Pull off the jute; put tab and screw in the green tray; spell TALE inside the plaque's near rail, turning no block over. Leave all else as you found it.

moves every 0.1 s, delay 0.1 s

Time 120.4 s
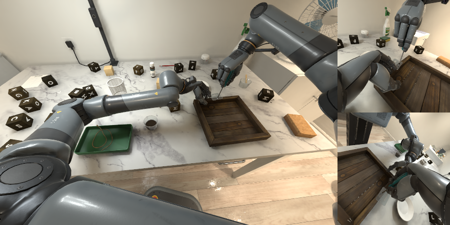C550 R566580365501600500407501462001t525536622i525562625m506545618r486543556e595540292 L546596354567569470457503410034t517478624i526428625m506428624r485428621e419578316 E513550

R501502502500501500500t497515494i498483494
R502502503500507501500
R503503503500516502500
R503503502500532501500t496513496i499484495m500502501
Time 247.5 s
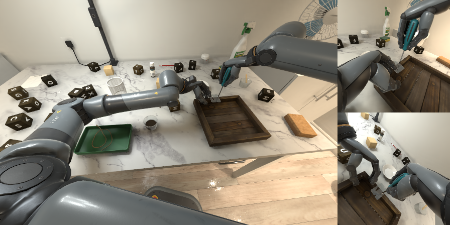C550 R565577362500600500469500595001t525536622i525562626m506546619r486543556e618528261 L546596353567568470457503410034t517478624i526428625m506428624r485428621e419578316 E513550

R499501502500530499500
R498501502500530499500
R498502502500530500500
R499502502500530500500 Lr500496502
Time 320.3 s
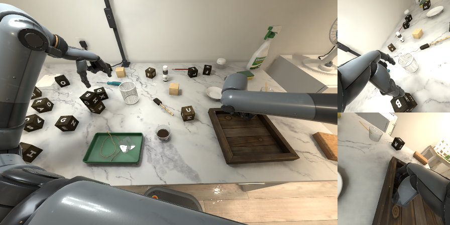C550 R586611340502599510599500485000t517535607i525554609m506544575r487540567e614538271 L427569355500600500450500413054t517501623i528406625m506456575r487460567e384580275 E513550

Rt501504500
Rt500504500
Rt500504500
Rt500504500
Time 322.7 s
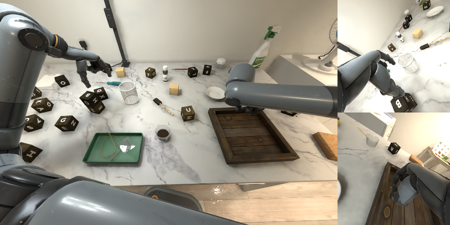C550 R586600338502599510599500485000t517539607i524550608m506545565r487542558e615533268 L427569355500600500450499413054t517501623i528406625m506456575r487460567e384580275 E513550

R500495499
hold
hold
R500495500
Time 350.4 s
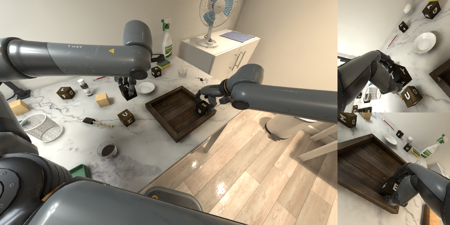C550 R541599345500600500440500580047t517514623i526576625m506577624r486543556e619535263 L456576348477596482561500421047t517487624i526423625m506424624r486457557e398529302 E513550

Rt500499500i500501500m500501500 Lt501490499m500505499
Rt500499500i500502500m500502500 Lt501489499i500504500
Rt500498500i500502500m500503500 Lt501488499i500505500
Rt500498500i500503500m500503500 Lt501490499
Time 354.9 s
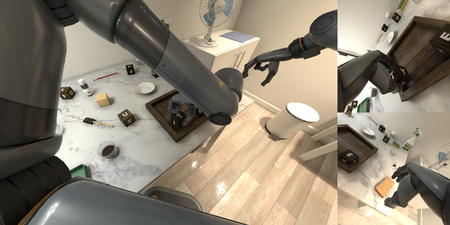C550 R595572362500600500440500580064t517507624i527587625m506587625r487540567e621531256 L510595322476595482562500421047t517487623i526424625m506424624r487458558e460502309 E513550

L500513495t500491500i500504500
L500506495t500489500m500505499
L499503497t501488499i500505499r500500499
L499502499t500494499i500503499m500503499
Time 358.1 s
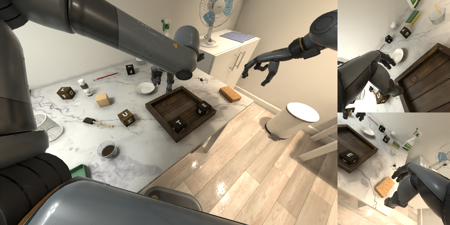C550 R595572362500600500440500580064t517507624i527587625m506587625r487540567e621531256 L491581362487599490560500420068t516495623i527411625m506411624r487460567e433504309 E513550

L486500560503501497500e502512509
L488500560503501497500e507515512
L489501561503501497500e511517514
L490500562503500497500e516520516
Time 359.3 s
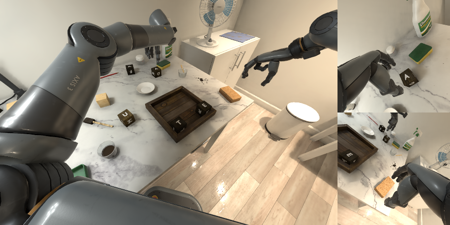C550 R595572362500600500440500580064t517507624i527587625m506587625r487540567e621531256 L478583431500600499557499418068t516495623i527411625m506411624r487460567e461537325 E513550

L502521505
L502516501
L500509500
L500504500
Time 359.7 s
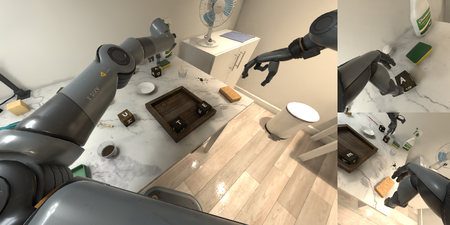C550 R595572362500600500440500580064t517507624i527587625m506587625r487540567e621531256 L478590433500600500557500418068t516495623i527411625m506411624r487460567e462542325 E513550

hold
hold
hold
L501505500
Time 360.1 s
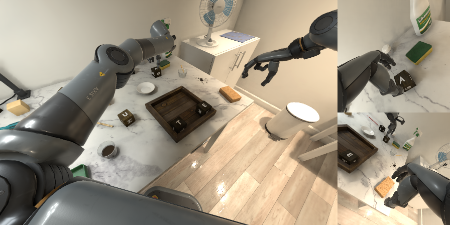C550 R595572362500600500440500580064t517507624i527587625m506587625r487540567e621531256 L478591433500600500557500418068t516495623i527411625m506411624r487460567e462542325 E513550

L501511500
L502520499
L502527499
L502524499
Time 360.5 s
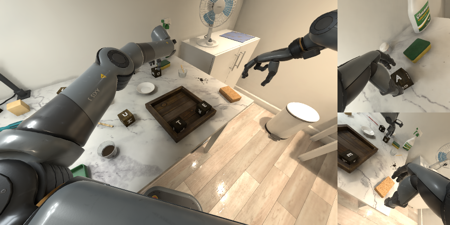C550 R595572362500600500440500580064t517507624i527587625m506587625r487540567e621531256 L479599433500600500557500418068t516495623i527411625m506411624r487460567e462545326 E513550

L501514500
L500506500
hold
hold
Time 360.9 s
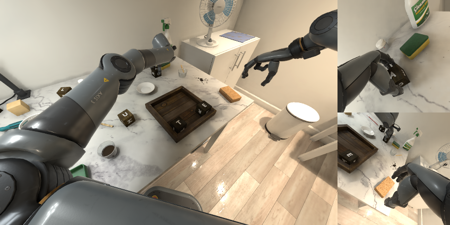C550 R595572362500600500440500580064t517507624i527587625m506587625r487540567e621531256 L479603433500600500558500418068t516495623i527411625m506411624r487460567e462547326 E513550

Lt500496500i500503500m500503500
Lt500491500i499509500m500508500
Lt500498500i500501500m500501500
Lt501489500i500505500m500505500r500500499
Lt500499500i500503500m500502500r500500501
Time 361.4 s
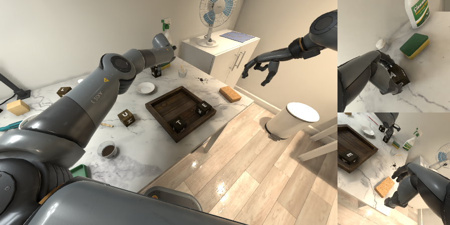C550 R595572362500600500440500580064t517507624i527587625m506587625r487540567e621531256 L479603433500600500557500418058t516490623i527416625m506416624r487460567e462547326 E513550

Lt500496500i500505500m500505500r500500501
Lt500498500i500504500m500505500
Lt501486498i499507499m500507499r500500498
Lt502471494i499513498m500512497r500500497
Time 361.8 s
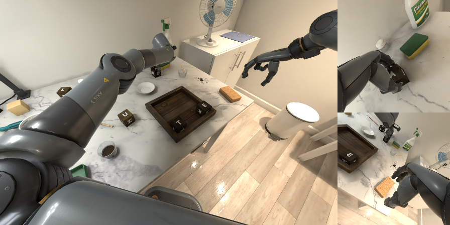C550 R595572362500600500440500580064t517507624i527587625m506587625r487540567e621531256 L479603433500600500557500418048t517486624i526421625m506421625r487460567e462547326 E513550

Lt503465490i499516497m500515495r500500497
Lt503471493i499514498m500513496r500500497
L500500499t503475495i499513498m500512497r500500497
Lt502481497i499511499m500510498r500500497
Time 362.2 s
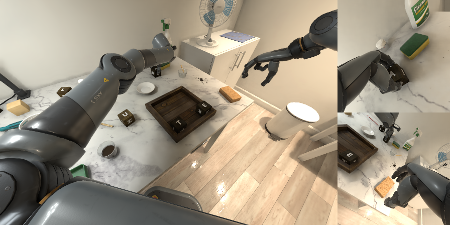C550 R595572362500600500440500580064t517507624i527587625m506587625r487540567e621531256 L479603433500600500558500418045t516483623i526421624m506421624r487460563e462547326 E513550

L500500500t502486498i499508499m500507499r500500497
Lt501490499i500506500m500505500r500500497
Lt501492499i500504499m500504499
L500499500t501494500i500503500m500503500r500499498
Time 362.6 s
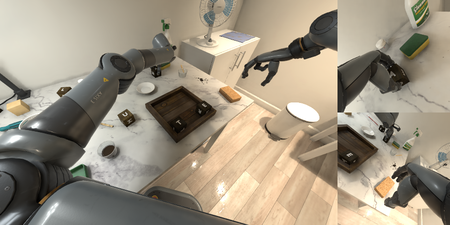C550 R595572362500600500440500580064t517507624i527587625m506587625r487540567e621531256 L479603433500600500558500418046t516484624i526421625m506421625r487460559e462547326 E513550

L500493500
L500484500t501491499i500505500m500504499r500499499
L500467499t501489498i500506499m500506498r500499499e496479498
L500454496e494471497
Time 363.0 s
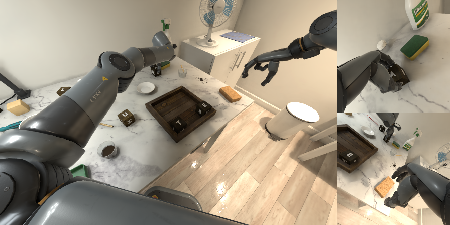C550 R595573362500600500440500580064t517507624i527587625m506587625r487540567e621531256 L479600433500600500557500418047t517485624i526421625m506421625r487458558e462546326 E513550

L505455487m500505499r500499499e484462496
L509465477500499500500t501487498i500506499m500505499e473458492
L514472466t501486498m500506499e468455488
L518479453e469457485
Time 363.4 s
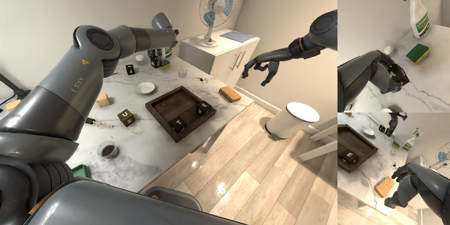C550 R595572362500600500440500580064t517507624i527587625m506587625r487540567e620531256 L481582428500600501558501418046t517484623i526422624m506422624r486457557e455530324 E513550

L522483445e473462483
L524484442e479467482
L524485441499499499500t501487499e485471483
L524486441e489476484
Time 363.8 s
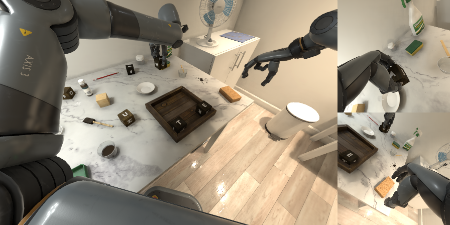C550 R595572362500600499440500580064t517507624i527587625m506587625r487540567e621531256 L492573402500600502558501419046t517484623i526422624m506421624r486457556e441510315 E513550

L524491441499499500500e494480485
L524497442t501488498m500505499e498483487
L525503442t501489498i500506500e502486490
L525509442499499500500i500505500e506489493
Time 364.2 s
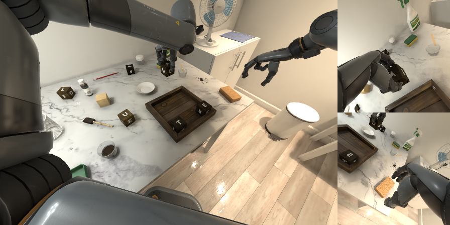C550 R595572362500600499440500580064t517507624i527587625m506587625r487540567e621531256 L502570377500600502559501419046t517484624i526422624m506421624r486457556e439502309 E513550

R500500500 L525514442e511491494
L525517442i500506500e515492495
L525518441498499500500e519493496
L524518442e523494497
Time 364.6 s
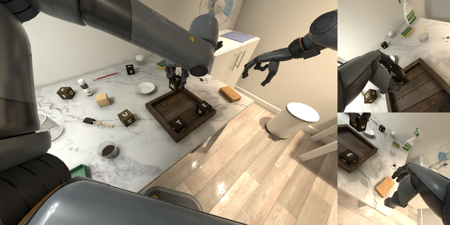C550 R595572362500600499440501580064t517507624i527587625m506587625r487540567e621531256 L512576352500600501560501420046t517484623i526421625m506421624r486457556e445498307 E513550

L522516450
L517515460
L511512475
L505509489t501490499i500505499
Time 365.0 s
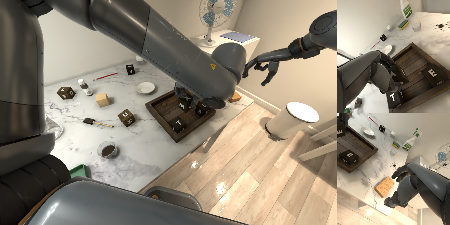C550 R595573362500600500440500580064t517507624i527587625m506587625r487540567e620531256 L520583332500600501561500421046t517484623i526422625m506421624r486457556e453497306 E513550

L501506497m500504499
L500503500
Lm500505499
Lt501488499i500506499
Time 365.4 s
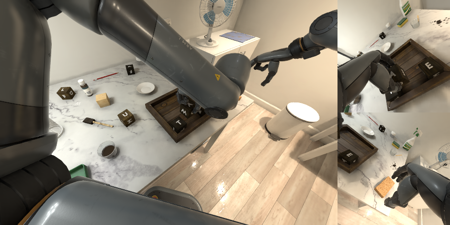C550 R595573362500600500440500580064t517507624i527587625m506587625r487540567e621531256 L521585330500600500561500421047t517484623i526422625m506421624r486457556e454498306 E513550

L500500500m500506499
hold
hold
L500502499m500505499
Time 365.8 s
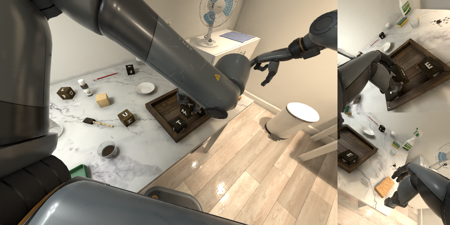C550 R595573362500600500440500580064t517507624i527587625m506587625r487540567e621531256 L521586330500600500561500421046t516484624i526422624m506422624r486457556e454498306 E513550

L500506499
L500514498
L501523498
L501526497
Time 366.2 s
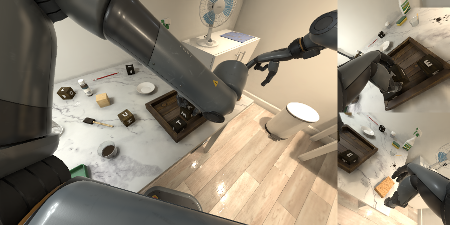C550 R595572362500600500440500580064t517507624i527587625m506587625r487540567e621531256 L521592330500600500561500421046t516484624i526422624m506421624r486457556e457500308 E513550

L500524496e512507504
L500518496501500500500
L500512496
L500507496
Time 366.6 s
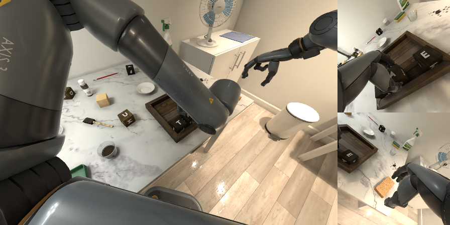C550 R595573362500600500440500580064t517507624i527587625m506587625r487540567e621531256 L521600328500600501561501421046t516484624i526422624m506421624r486457556e460502309 E513550

L500503498t502489499i500505500
L500501499t501495500i500502500m500502500
Lt499500500i500500499m500499500
Lt499501500i500499500
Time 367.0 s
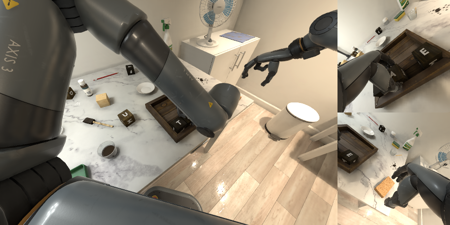C550 R595573362500600500440500580064t517507624i527587625m506587625r487540567e621531256 L521601328500600501561501421048t517485624i526421624m506421625r486457556e461503310 E513550

Lt500501500i500499500m500498500
Lt500502500i500498500m500498500
Lt500503500i500497500m500497500
Lt500508500i501494500m500494500r500502504
Lt500506500r500502506
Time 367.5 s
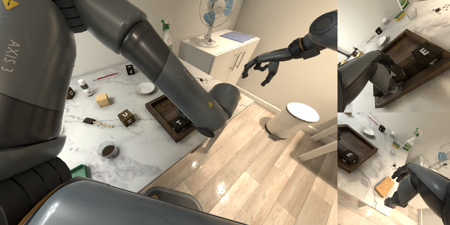C550 R595573362500600500440500580064t517507624i527587625m506587625r487540567e621531256 L521601328500600501561501421054t516488624i527418624m506417625r486457557e461503310 E513550

Lr500502507
Lr500501506
hold
Lr500500502
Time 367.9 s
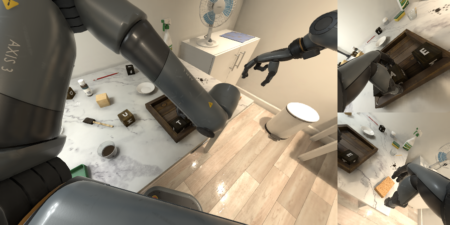C550 R595573362500600500440500580064t517507624i527587625m506587625r487540567e621531256 L521601328500600501561501421063t516493624i527414624m506413625r487460565e461503310 E513550

hold
hold
L500493500t501502500i500497500m500498500
L499484500
L499469500
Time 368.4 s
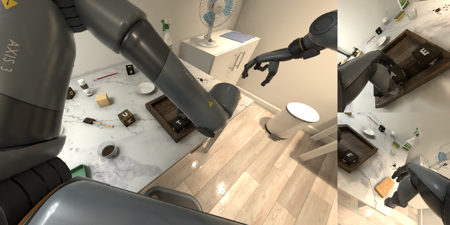C550 R595573362500600500440500580064t517507624i527587625m506587625r487540567e621531256 L521600328500600501561501421065t516494624i527413624m506413625r487460566e461502310 E513550

L497457501m500499500
L489456507
L478463514499502500500e465488489
L465473523499503500500e455494490
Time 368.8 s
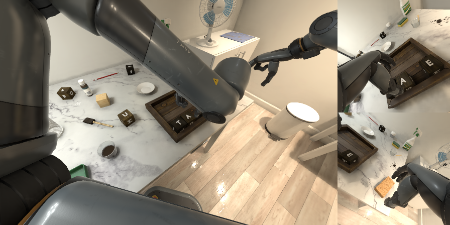C550 R595573362500600500440500580064t517507624i527587625m506587625r487540567e620531256 L519584329500600501561500421068t517495624i527411624m506411625r487460566e452497306 E513550

L455482530499504500500e447502492
L450487533499504500500e444508492
L449487534499504500500e446512489
L449487534499505500500e449515486
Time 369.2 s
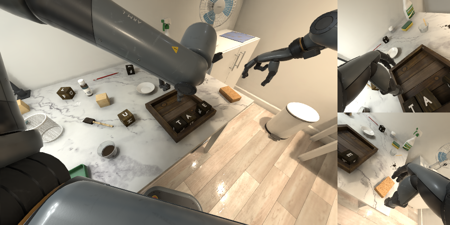C550 R595572362500600500440500580064t517507624i527587625m506587625r487540567e621531256 L498574343501600499555498417068t517495624i527411624m506411625r487460566e424498300 E513550

L449487534500505500500e453517484
L448487534500504500500e458518483
L448487534499504500500e464518483
L449487534499505500500e470518484
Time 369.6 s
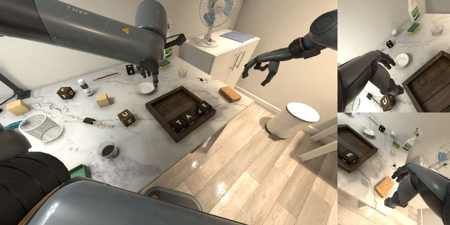C550 R595572362500600500440500580064t517507624i527587625m506587625r487540567e621531256 L476568358502600497549497413068t517495624i527411624m506411625r487460566e405506293 E513550

L449487534500505500500e475517486
L450487533500504500500e480515488
L449487533500504500500e485512490
L448489531499504500500
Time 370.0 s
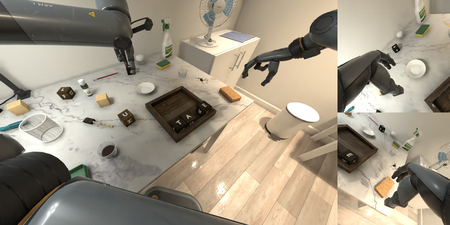C550 R595572362500600500440500580064t517507624i527587625m506587625r487540567e621531256 L457563371502600496543495410068t517495624i527411624m506411625r487460566e397511289 E513550

L448491528499505500500
L446495521500505500500
L444500513500505500500
L442504504499506500500
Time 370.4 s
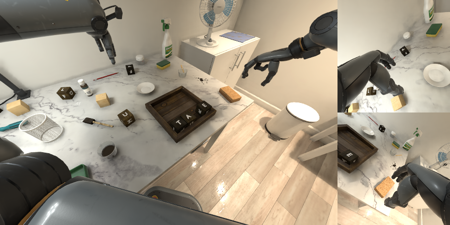C550 R595573362500600500440500580064t517507624i527587625m506587625r487540567e621531256 L430559384502600494536493407068t517495624i527411624m506411625r487460566e390518283 E513550

L441508498499506500500
L440511495499506500500
L440513493499506500500
L440514491499506500500
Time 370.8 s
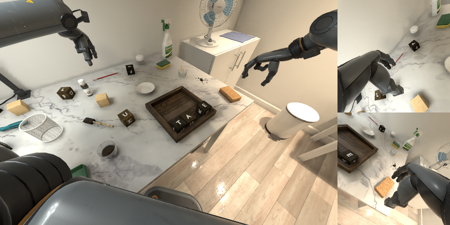C550 R595572362500600500440500580064t517507624i527587625m506587625r487540567e621531256 L405563383502600492527491404068t517495624i527411624m506411625r487460566e384526275 E513550

L440513491499506500500
L439513492499506500500
L440513492499506500500
L442514492498506500500
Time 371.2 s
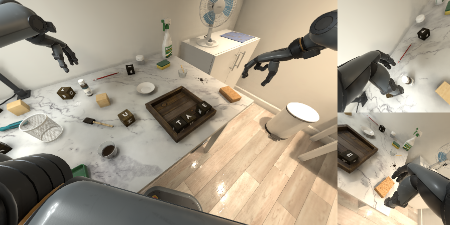C550 R595572362500600500440500580064t517507624i527587625m506587625r487540567e621531256 L378569379502599490518490402068t517495624i527411624m506411625r487460566e382529270 E513550

L445516492498506500500
L457522494499504500500
L472529497500503501500
L486536498
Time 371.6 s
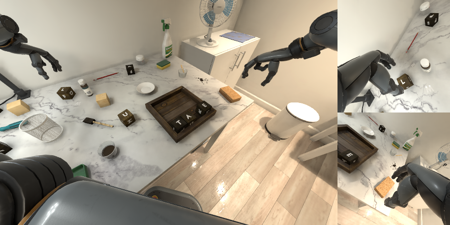C550 R595572362500600500440500580064t517507624i527587625m506587625r487540567e621531256 L358576377502599488511488401068t517495624i527411624m506411625r487460566e382529272 E513550

L496537499
L500529500
L501517500
L501508500
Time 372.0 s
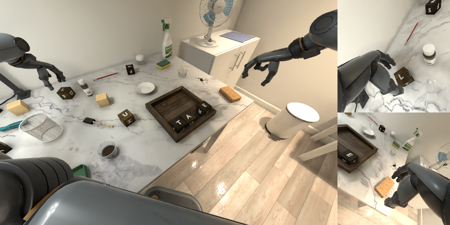C550 R595572362500600500440500580064t517507624i527587625m506587625r487540567e621531256 L354591376501599488509488401068t517495624i527411624m506411625r487460566e382530274 E513550

L500502499
hold
hold
hold
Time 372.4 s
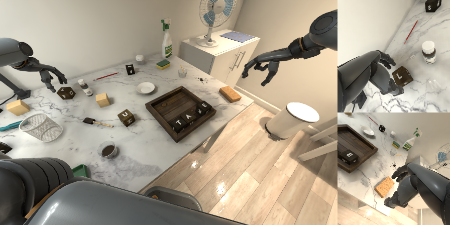C550 R595572362500600500440500580064t517507624i527587625m506587625r487540567e621531256 L355593376501599488509488401068t517495624i527411624m506411625r487460566e382530273 E513550

hold
L501504501
L501509501
L501518502
L502525502
L502522502
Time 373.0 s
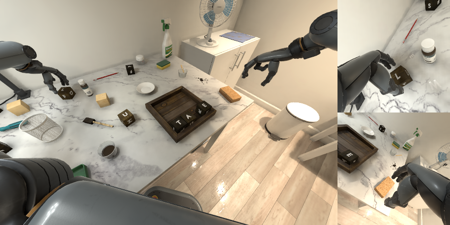C550 R595572362500600500440500580064t517507624i527587625m506587625r487540567e621531256 L355598377501599488509488401068t517495624i527411624m506411625r487460566e383530276 E513550

L501513501
L500505500
hold
hold
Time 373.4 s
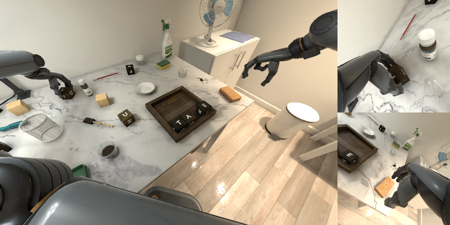C550 R595572362500600500440500580064t517507624i527587625m506587625r487540567e621531256 L355603377501599488509488401068t517495624i527411624m506411625r487460566e383530277 E513550

Lt500499500i500504500m500503500
Lt500493500i499510500m500508500
Lt500489500i499511500m500511500
Lt500490500i499506500m500505500
Lt500498500i500503500m500504500
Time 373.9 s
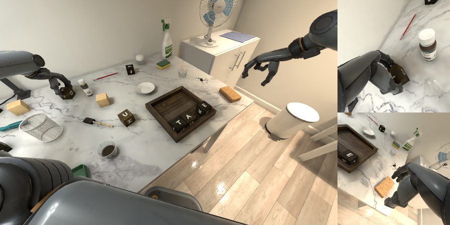C550 R595572362500600500440500580064t517507624i527587625m506587625r487540567e621531256 L355603377501599488509488401051t517487624i526421624m506420625r487460566e383530277 E513550

Lt500497499i500503500m500503499
Lt501482497i499511499m500510498r500500498
Lt503467492i499517497m500516496r500500497
Lt503467492i499517497m500515496r500500497
